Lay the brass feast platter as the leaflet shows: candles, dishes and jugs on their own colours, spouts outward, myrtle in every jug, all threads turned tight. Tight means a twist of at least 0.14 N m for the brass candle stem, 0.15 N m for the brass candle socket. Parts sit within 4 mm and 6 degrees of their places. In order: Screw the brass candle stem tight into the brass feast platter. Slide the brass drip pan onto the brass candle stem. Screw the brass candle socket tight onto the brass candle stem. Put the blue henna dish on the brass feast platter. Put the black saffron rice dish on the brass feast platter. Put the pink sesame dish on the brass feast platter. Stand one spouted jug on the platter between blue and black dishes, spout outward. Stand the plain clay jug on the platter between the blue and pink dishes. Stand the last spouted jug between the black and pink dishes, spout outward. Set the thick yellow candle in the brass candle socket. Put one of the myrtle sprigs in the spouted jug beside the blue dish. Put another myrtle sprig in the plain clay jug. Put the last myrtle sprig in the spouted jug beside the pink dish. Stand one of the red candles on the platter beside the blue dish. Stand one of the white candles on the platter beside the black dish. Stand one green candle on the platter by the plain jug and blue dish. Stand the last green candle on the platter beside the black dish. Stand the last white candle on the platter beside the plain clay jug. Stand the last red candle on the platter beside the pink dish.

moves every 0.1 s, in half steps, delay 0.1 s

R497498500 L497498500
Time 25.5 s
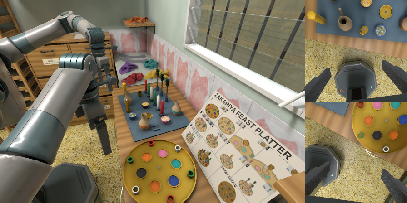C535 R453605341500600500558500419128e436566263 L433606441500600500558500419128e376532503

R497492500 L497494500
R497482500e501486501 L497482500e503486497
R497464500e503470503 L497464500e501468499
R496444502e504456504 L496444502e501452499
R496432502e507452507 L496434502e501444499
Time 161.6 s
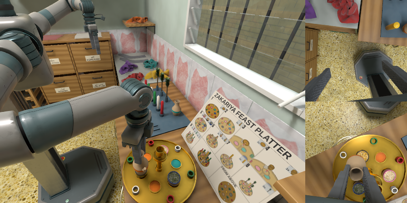C535 R490621332500600500533500594031e419546283 L401581521500600500551500414128e347511587

R560538463499552499500
R546548472499552499500
R532552481499550499500
R518546490499550499500
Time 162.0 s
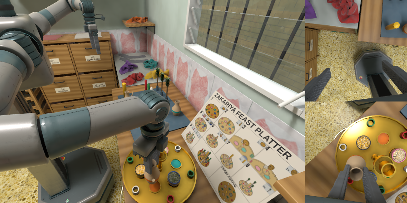C535 R499627326499600500559501581031e425546286 L401581521500600500551500414128e347511587

R508538494500550497500
R503526497501544499500
R499516499501536499500
R497506500500522500500
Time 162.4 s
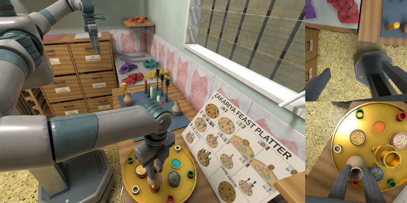C535 R502634325500600500579500561031e428545287 L401581521500600500551500414128e347511587

hold
hold
hold
hold
hold
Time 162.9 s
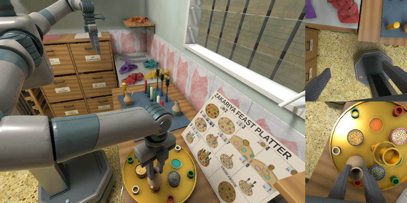C535 R501634325500600500582500557031e428545287 L401581521500600500551500414128e347511587

hold
R497496503
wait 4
R497502500
R499508501
R499514501
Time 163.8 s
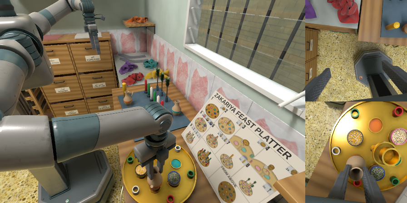C535 R502635325500600500582500557031e428545287 L401581521500600500551500414128e347511587

R499514501
R497514500
R497510500
R497506500
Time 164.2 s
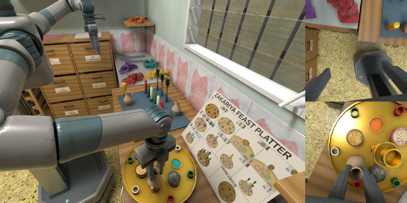C535 R502637325500600500582500557031e429545288 L401581521500600500551500414128e347511587

hold
R497500500
hold
hold
R497500500500500500516
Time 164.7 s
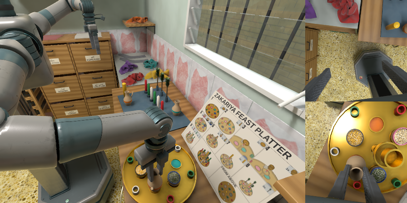C535 R502638325500600500582500557031e429545288 L401581521500600500551500414128e347511587

hold
hold
hold
hold
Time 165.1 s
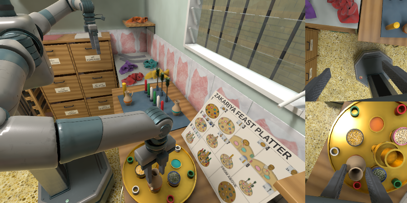C535 R502638325500600500582500557047e429545288 L401581521500600500551500414128e347511587

hold
R497482500
R497466500
R499440501e491506497
R499418507
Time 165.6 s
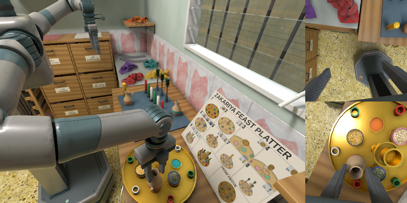C535 R502634325500600500582500557047e428545287 L401581521500600500551500414128e347511587

R505396521500494500500
R509386539500486500500
R519396567500474500500
R526416594500466500500
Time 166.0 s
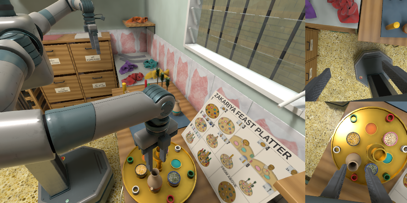C535 R503618330500600500578500562047e429545287 L401581521500600500551500414128e347511587

R532446617499462501500
R537470629499460501500
R539492636500458500500
R539506636500458500500
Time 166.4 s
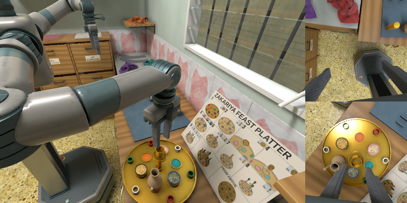C535 R509612349500600499563501578047e443542296 L401581521500600500551500414128e347511587

R539514636501458499500e597480581
R539518636500458500500e595480588
R539520636501458499500e596480597
R540520638501458499500e591484601
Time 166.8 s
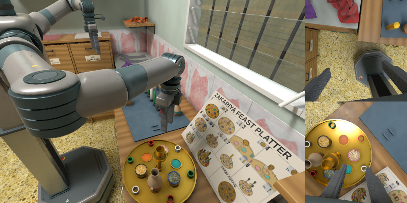C535 R515614368500600499546501589047e455539305 L401581521500600500551500414128e347511587

R540518635501458499500e584490603
R540518635501458499500
R539518636501458499500
R539520636501460499500
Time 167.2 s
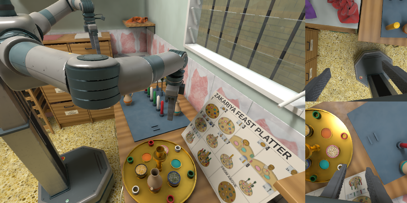C535 R523618392500600500522501598047e472537325 L401581521500600500551500414128e347511586

R540518638501460499500
R539520636501458499500
R539520636501458499500
R538520633501458499500
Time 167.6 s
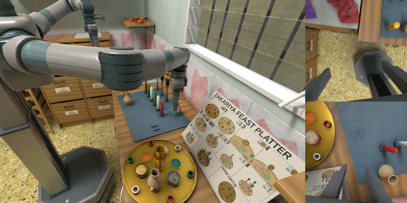C535 R529621411499600500502500600047e479538340 L401581521500600500551500414128e347511586

R537516624501458499500e538508631
R531514610500458497500e531510621
R525510587500458497500
R517508566500460497500
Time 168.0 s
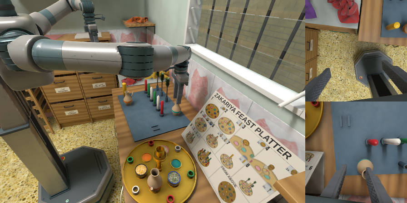C535 R536625432499600500476500597047e487540363 L401581521500600500551500414128e347511586

R511504544501464499500
R508502527501472499500
R503500514501482499500
hold
